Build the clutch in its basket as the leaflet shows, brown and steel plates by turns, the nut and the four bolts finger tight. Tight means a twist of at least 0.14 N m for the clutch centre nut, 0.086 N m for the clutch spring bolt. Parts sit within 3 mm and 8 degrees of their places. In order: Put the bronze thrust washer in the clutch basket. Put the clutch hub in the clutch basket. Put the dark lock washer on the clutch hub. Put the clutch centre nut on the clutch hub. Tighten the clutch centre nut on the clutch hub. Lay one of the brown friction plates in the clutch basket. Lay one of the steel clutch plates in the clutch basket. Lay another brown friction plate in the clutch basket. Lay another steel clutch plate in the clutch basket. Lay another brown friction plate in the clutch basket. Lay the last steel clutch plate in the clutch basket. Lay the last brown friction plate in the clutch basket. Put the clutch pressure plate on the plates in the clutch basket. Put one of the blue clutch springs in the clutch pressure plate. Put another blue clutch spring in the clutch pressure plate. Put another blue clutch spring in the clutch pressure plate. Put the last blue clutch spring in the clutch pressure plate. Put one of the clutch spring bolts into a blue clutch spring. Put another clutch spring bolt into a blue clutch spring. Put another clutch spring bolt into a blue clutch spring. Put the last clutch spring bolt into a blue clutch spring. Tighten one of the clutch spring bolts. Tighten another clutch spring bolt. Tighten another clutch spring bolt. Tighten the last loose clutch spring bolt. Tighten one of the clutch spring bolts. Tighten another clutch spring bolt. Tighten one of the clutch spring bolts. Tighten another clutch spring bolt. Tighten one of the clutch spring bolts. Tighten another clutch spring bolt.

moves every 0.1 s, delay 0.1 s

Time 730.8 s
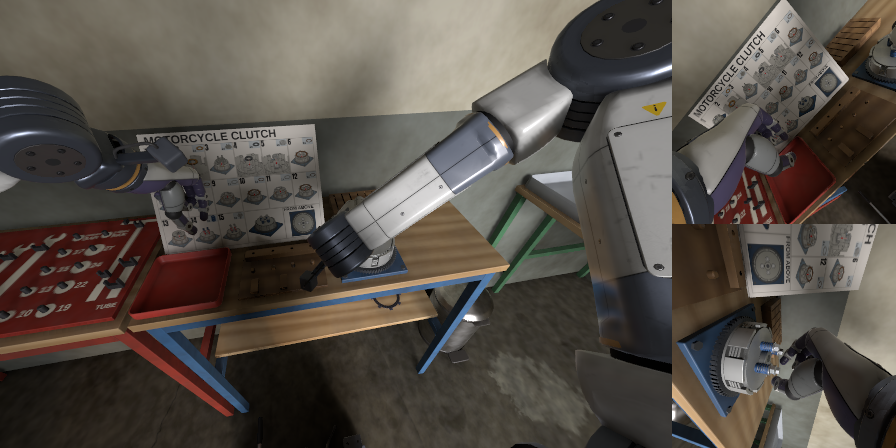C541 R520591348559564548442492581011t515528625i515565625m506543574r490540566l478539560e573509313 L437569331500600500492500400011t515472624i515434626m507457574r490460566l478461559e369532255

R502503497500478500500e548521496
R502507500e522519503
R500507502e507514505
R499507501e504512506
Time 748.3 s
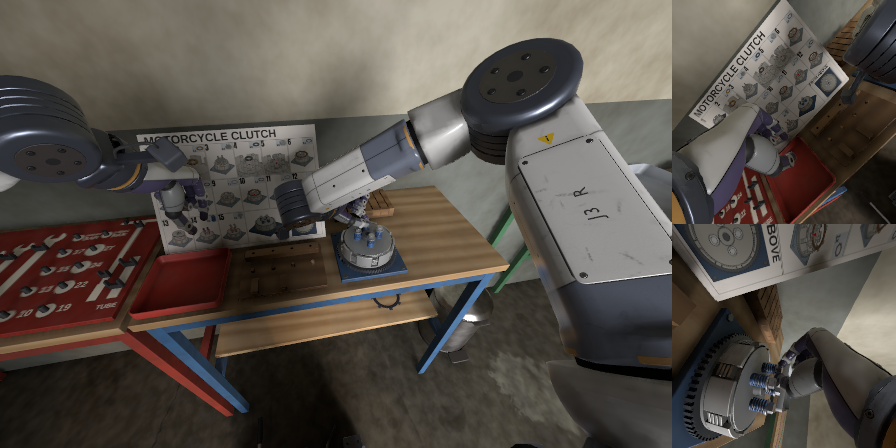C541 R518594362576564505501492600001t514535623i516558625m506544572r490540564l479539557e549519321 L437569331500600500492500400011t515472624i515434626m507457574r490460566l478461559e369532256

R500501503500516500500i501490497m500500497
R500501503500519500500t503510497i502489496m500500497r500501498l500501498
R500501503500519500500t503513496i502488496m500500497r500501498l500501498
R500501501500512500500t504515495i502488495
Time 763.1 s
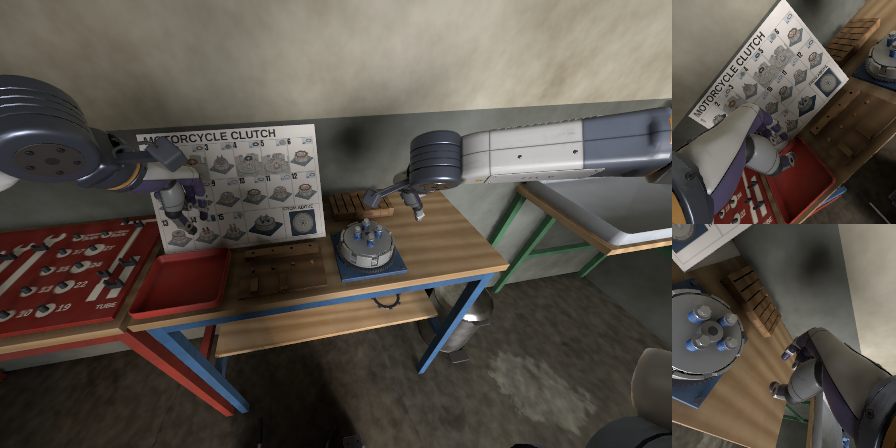C541 R548583360535593513477495597024t515519624i515574625m506543574r490540566l479539560e608521301 L437569331500600500492500400011t515472624i515434626m507457574r490460566l478461559e369532256

R556490498492502523500
R548492498493502519500
R535494499495502515500
R520496500497501509500
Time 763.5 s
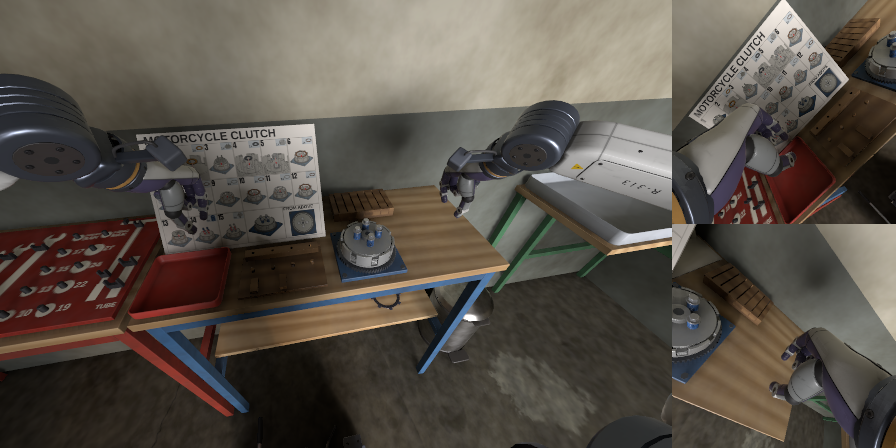C541 R569580359502600501481499598024t515519624i515574625m506543574r490540566l479539560e632542277 L437569331500600500492500400011t515472624i515434626m507457574r490460566l478461559e369532256

hold
hold
hold
R500501500
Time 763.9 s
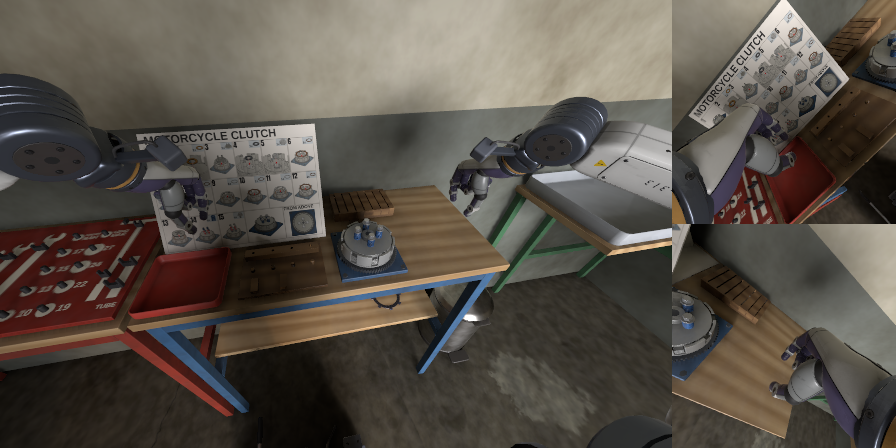C541 R571579359499600500481500598024t515519624i515574625m506543574r490540566l479539560e633543275 L437569331500600500492500400011t515472624i515434626m507457574r490460566l478461559e369532255

hold
hold
hold
hold
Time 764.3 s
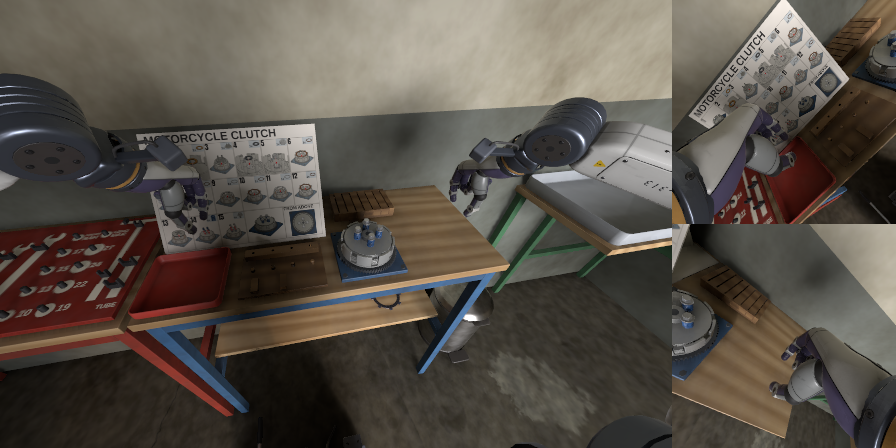C541 R571579359500600500481500598024t515519624i515574625m506543574r490540566l479539560e633543276 L437569331500600500492500400011t515472624i515434626m507457574r490460566l478461559e369532255

hold
hold
hold
hold
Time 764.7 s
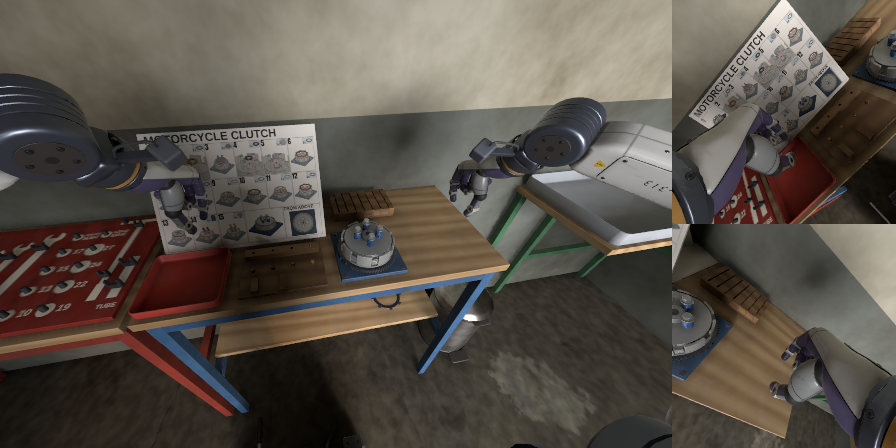C541 R571579359500600500481500598024t515519624i515574625m506543574r490540566l479539560e633543276 L437569331500600500492500400011t515472624i515434626m507457574r490460566l478461559e369532255

done
